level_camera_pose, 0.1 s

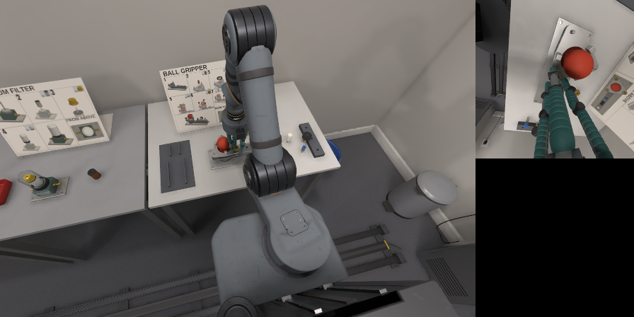R -6 729 502, 0 100 0, -96 0 26, 30. Camera 843, 0 85 52, 100 0 0
R498682375500600500404500526030

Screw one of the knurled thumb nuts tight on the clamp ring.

R498683375500600500400500505029
